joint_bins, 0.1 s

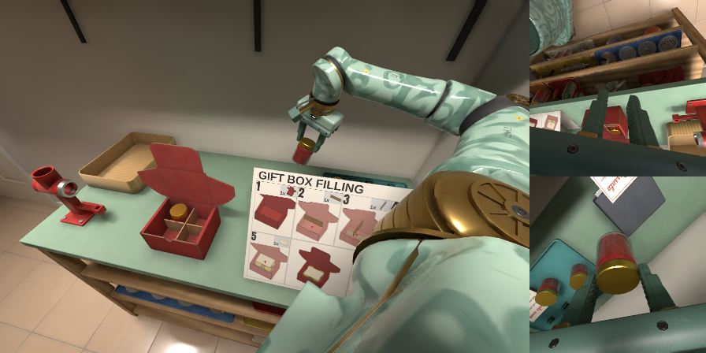R joints 107 99 -93 114 -132 105 -108, 375 -534 247, 21 -13 -97, 98 0 22, 50. L joints 80 53 -64 91 132 -107 -19, 521 255 237, 2 -39 -92, 100 0 2, 24. Torso joints 337. Base. Head -48 42. Camera 122 -63 580, 50 -55 -67, -74 -67 0

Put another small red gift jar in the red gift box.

128 118 132 130 130 132 138 93 128 128 128 128 128 128 128 56 128 128 128 128 128 128
